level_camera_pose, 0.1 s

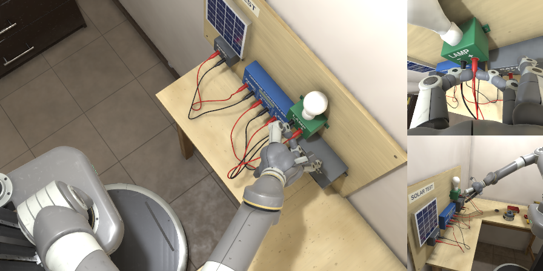R 230 1125 352, 38 56 74, 51 54 -67, 2, tips 0 -15 158, 30 98 175, 0 10 160, -30 96 175. Base. Camera 1388, 0 95 30, 100 0 0
R558781338538556574551554433002t500500500i500500500m500500500r500500500 B500500500

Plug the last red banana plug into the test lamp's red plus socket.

R557781338538556574551554433017t500490500i500520487m500512499r500521487
